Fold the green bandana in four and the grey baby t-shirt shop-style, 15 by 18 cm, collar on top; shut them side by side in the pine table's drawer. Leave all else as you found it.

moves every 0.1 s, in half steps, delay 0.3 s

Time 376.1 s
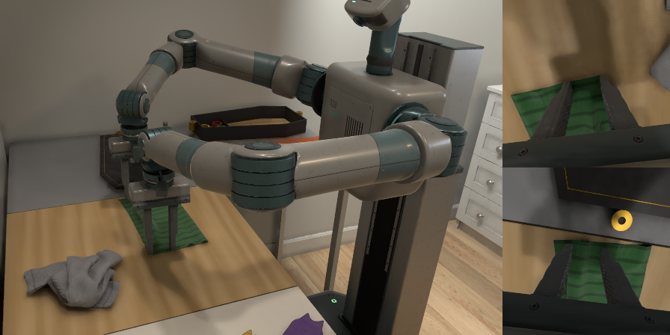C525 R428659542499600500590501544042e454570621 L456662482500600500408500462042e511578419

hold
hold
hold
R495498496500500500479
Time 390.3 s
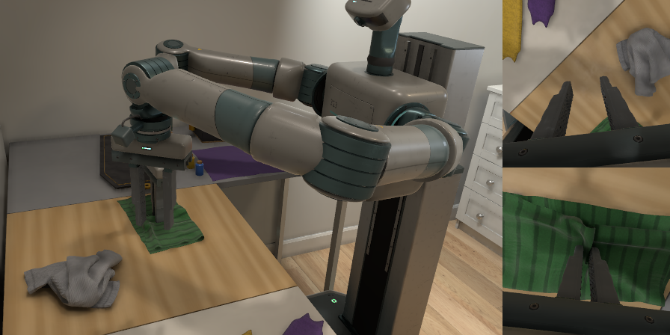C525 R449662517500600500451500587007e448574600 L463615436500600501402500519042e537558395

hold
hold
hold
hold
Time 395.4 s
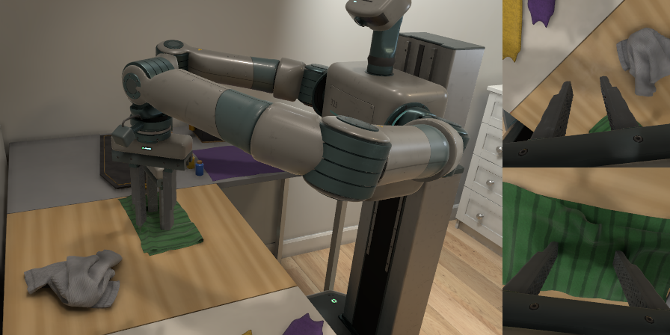C525 R449662517500600500451500587082e448574599 L463615436500600501402500519042e537558395

R501510503500500500497
hold
R501512503500500500497
hold
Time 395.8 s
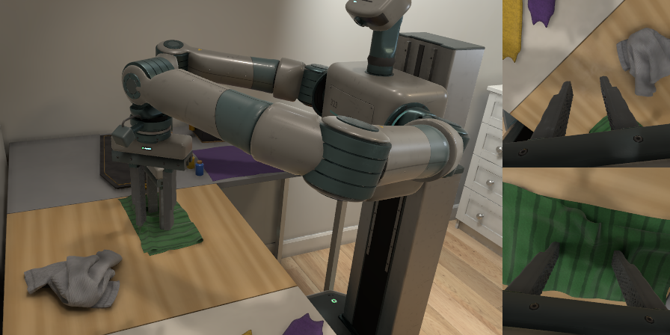C525 R449662517500600500451500587078e448574599 L463615436500600501402500519042e537558395

R501512503500500500497
hold
R501512503500502500497
hold
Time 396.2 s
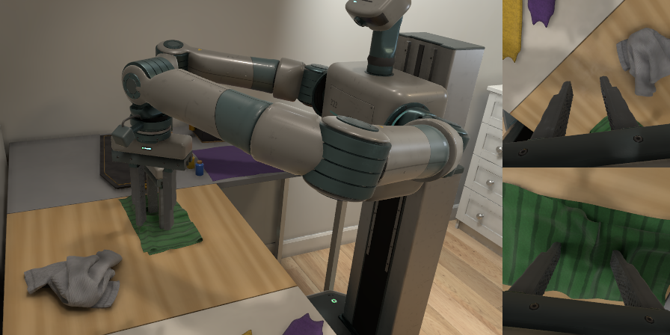C525 R449662517500600500451500587073e448574599 L463615436500600501402500519042e537558395

R503512503500500500497
hold
R503512503501500498497
hold
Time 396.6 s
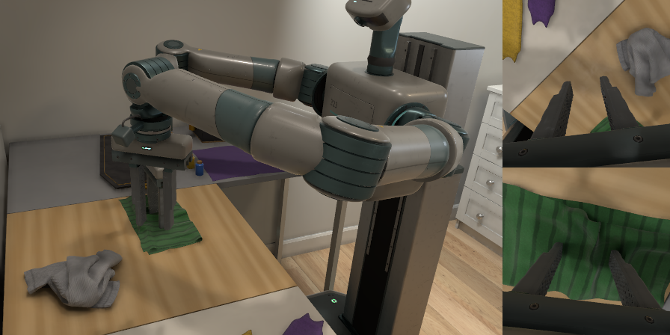C525 R449662517499600500452500588069e448574599 L463615436500600501402500519042e537558395

R503512503501500498497
R504512501500500500500
R504512501500500500497
hold
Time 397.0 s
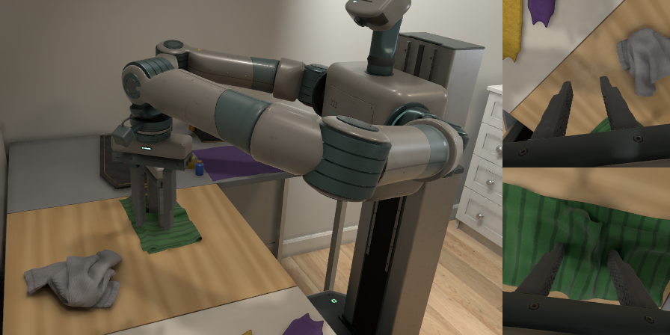C525 R449662517500600500451500587064e448574599 L463615436500600501402500519042e537558395

R501512503500500500497
hold
R501514503500500500497
hold
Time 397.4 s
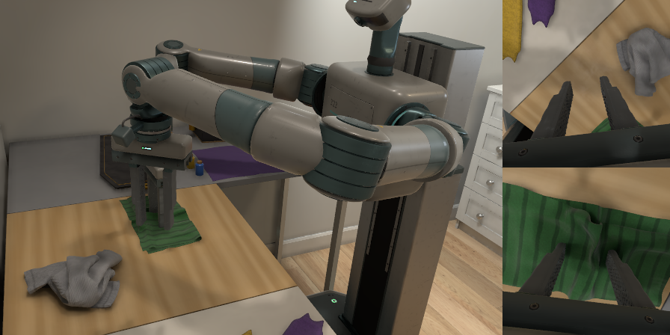C525 R449662517500600500451500587060e448574599 L463615436500600501402500519042e537558395

R503512503501500498497
hold
R503512503500500500497
R503512503500500500500
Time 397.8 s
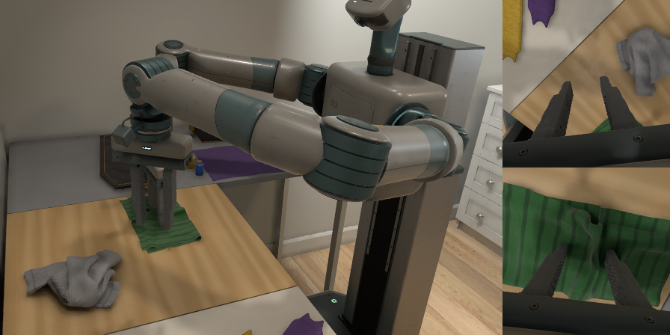C525 R449662517499600500451500587056e448574599 L463615436500600501402500519042e537558395

R503514503500500500497
hold
R503512503500500500497
hold
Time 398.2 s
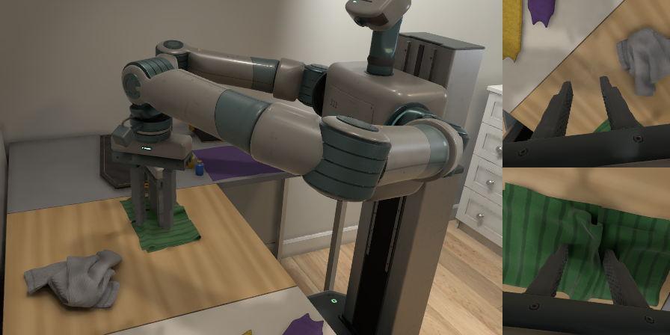C525 R449662517500600500451500587051e448574599 L463615436500600501402500519042e537558395

R501512503501500498497
hold
R501514503501500498497
R503512503500500500500
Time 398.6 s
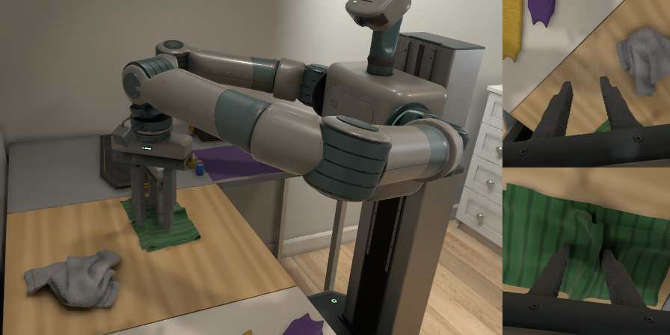C525 R449662517499600500451500587047e448574599 L463615436500600501402500519042e537558395

R503512503500500500497
hold
R503514503500500500497
hold
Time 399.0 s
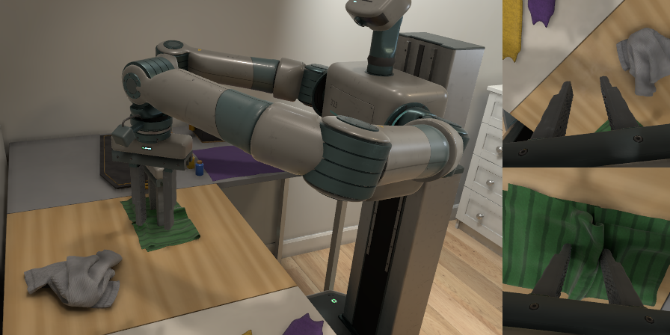C525 R449662517500600500451500587043e448574599 L463615436500600501402500519042e537558395

R503512503500500500497
hold
R501512503501500498497
hold
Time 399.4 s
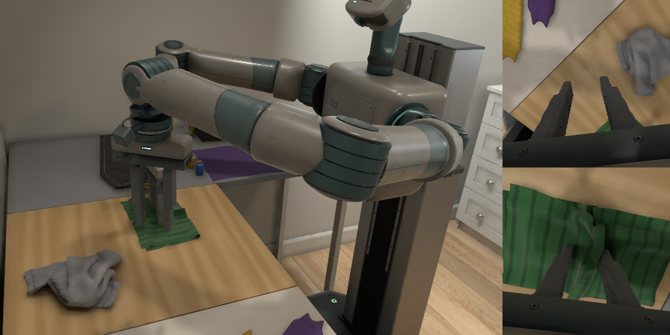C525 R449662517499600500451500587039e448574599 L463615436500600501402500519042e537558395

R503514503501500498497
hold
R503512503500500500497
hold
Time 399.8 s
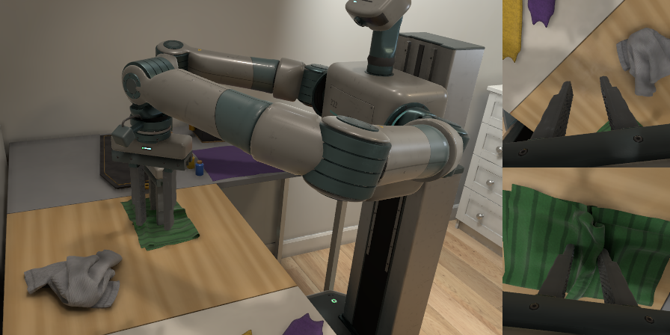C525 R449662517500600500451500587034e448574599 L463615436500600501402500519042e537558395

R503512503500500500497
hold
R503514503500500500497
hold
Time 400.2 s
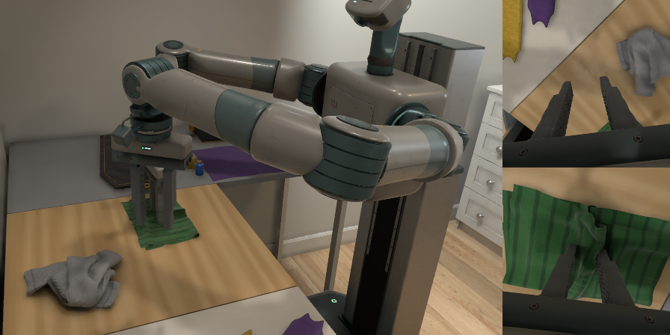C525 R449662517500600500451500587030e448574599 L463615436500600501402500519042e537558395

R503512503501500498497
hold
R501512503501500498497
hold
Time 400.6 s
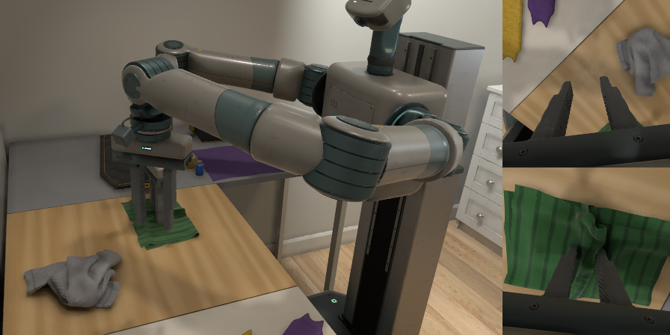C525 R449662517499600500451500587027e448574600 L463615436500600501402500519042e537558395

R503514503500500500497
hold
R503512503500500500497
hold
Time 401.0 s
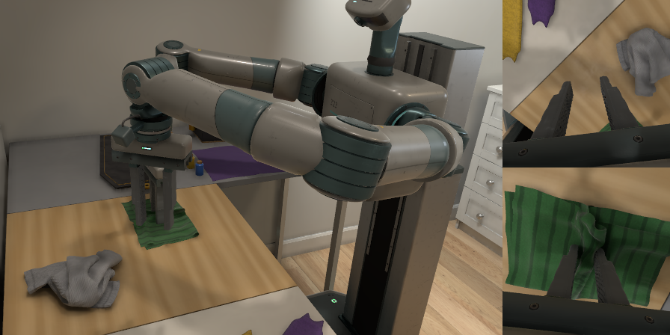C525 R449662517500600500451500587023e448575599 L463615436500600501402500519042e537558395

R503514503500500500497
hold
R503512503500502500497
hold
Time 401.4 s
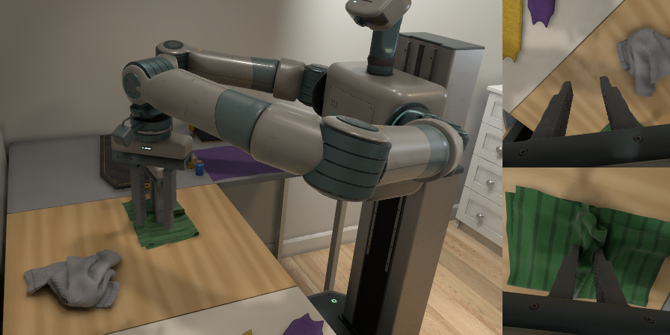C525 R449662517500600500451500587020e448575600 L463615436500600501402500519042e537558395

R501514503501500498497
hold
R501514503501500498497
hold
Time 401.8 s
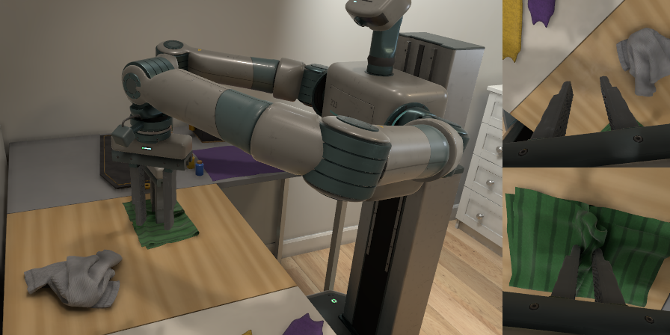C525 R449662517500600500451500587017e448575600 L463615436500600501402500519042e537558395

R503514503500500500497
hold
hold
R503514503502500501493
R503510503502500501493
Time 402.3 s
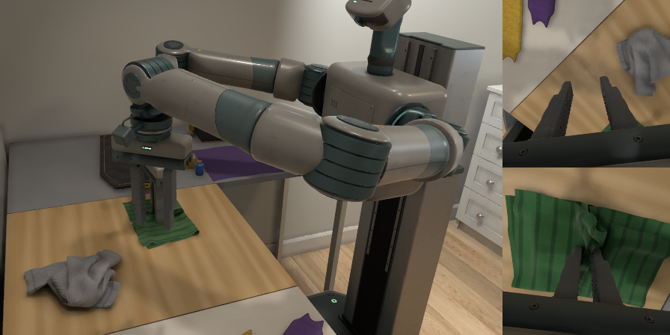C525 R449662516500600500451500587015e448575600 L463615436500600501402500519042e537558395

hold
R503506503
hold
hold
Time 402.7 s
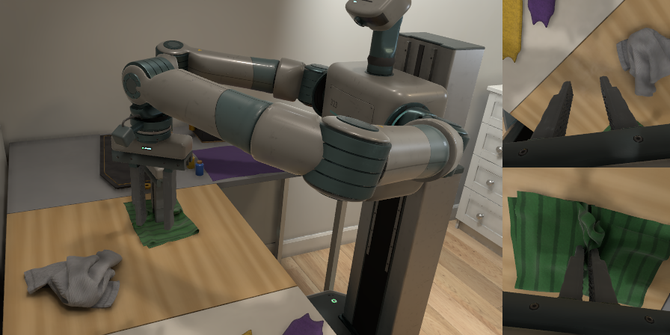C525 R449662516499600500451500587008e448575599 L463615436500600501402500519042e537558395

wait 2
R501486503
R501472504501500498500
R499446502501500498495
R499424502
R499408497500502500500
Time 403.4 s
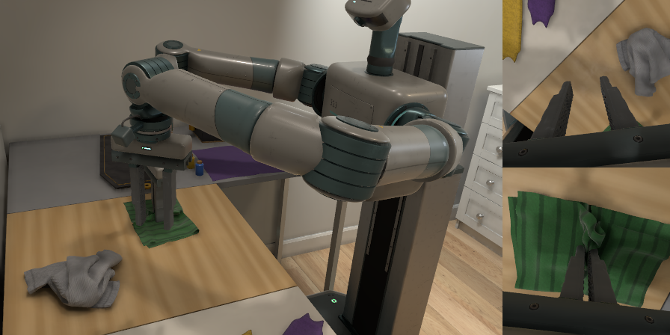C525 R449661517500600500451500587006e448574599 L463615436500600501402500519042e537558395

R497404497499502502500
R491402490497504501500e509448499
R486404487499504504500
R481406481499504504500
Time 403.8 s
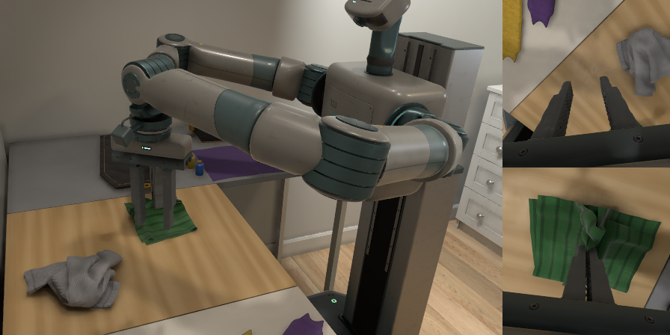C525 R448646516500600500452500588003e449568601 L463615436500600501402500519042e537558395

R479410476499504504500
R479422476
R483440482499502502500
R489462488
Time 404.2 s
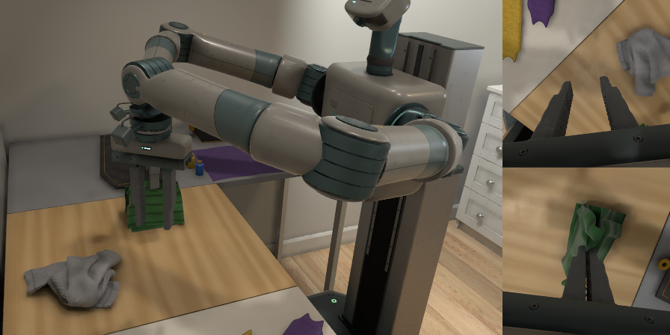C525 R445632513498600499454500589003e451559599 L463615436500600501402500519042e537558395

hold
hold
hold
R502498501
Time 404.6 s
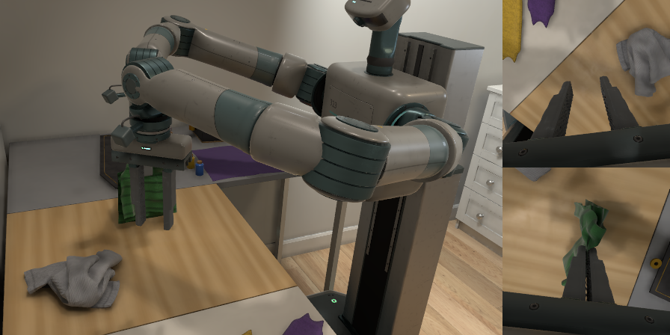C525 R443626511498600499455500589003e451556597 L463615436500600501402500519042e537558395

hold
hold
hold
hold
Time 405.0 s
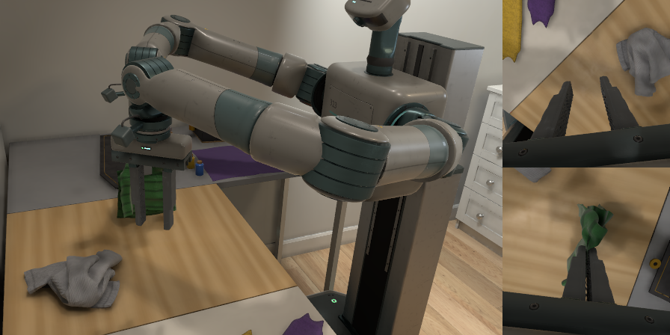C525 R443625511498600499455500589003e451556597 L463615436500600501402500519042e537558395

hold
hold
hold
hold
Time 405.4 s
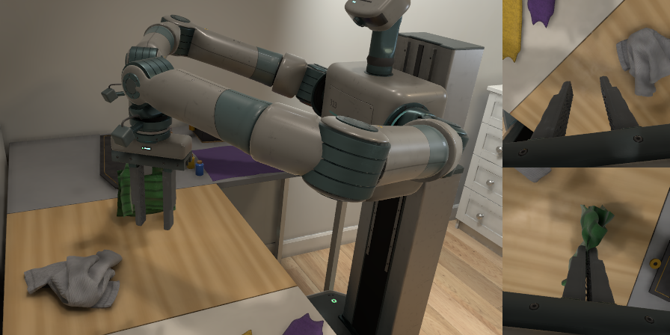C525 R443625511498600499455500589003e451556597 L463615436500600501402500519042e537558394

hold
hold
hold
hold
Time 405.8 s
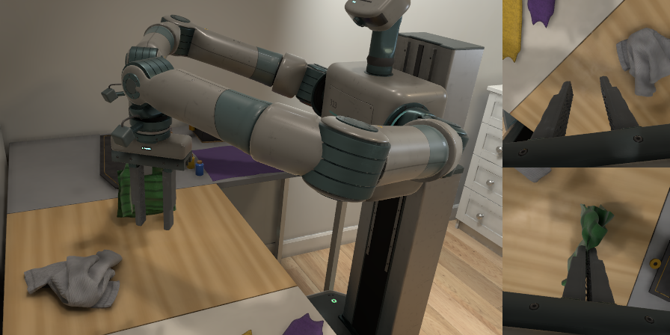C525 R443625511498600499455500589003e451556597 L463615436500600501402500519042e537558394

hold
hold
hold
hold
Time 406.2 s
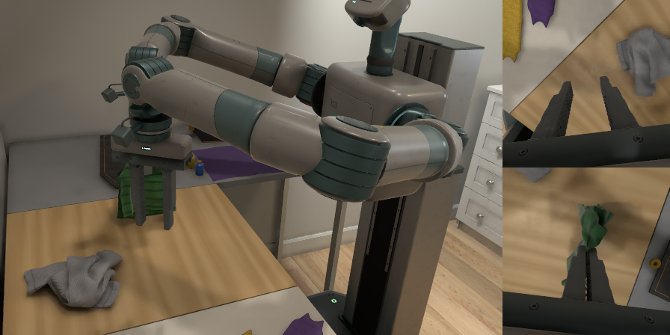C525 R443625511498600499455500589003e451556597 L463615436500600501402500519042e537558394

hold
hold
hold
hold
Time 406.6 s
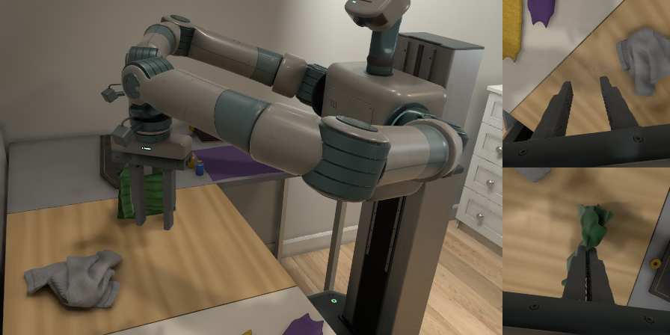C525 R443626511498600499455500589003e451556597 L463615436500600501402500519042e537558394

hold
hold
hold
hold
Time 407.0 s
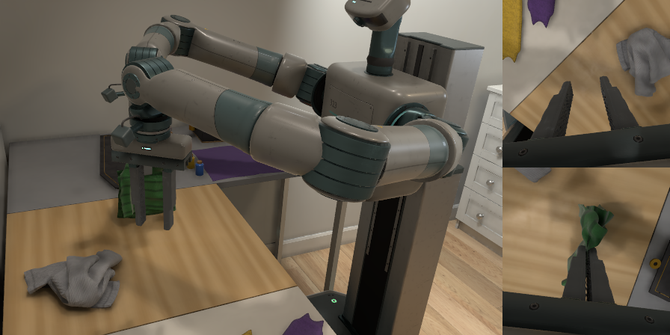C525 R443626511498600499455500589003e451556597 L463615436500600501402500519042e537558394

hold
hold
hold
hold
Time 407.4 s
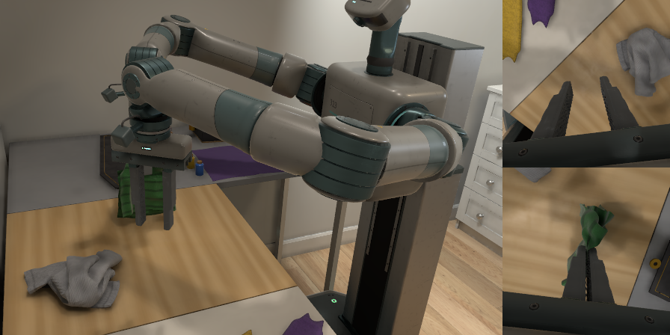C525 R443626511498600499455500589003e451556597 L463615436500600501402500519042e537558394

R492498491499502502500
R481496481
R463496464499502504500
R451494452496502505500e496500450
R443496445496504507500
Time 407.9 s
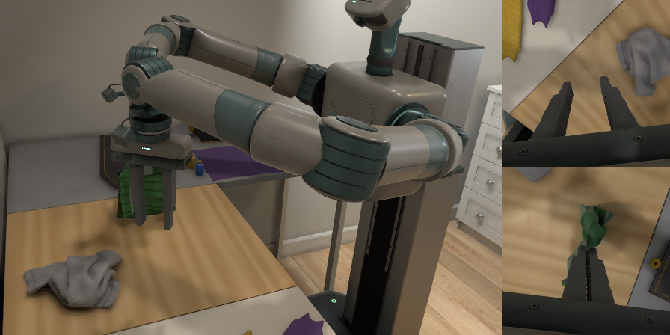C525 R442625511497600499455500589003e451556596 L463615436500600501402500519042e537558394

R439494443496504507500
R436496445497504508500
R436496445497504508500
R434496444497504508500
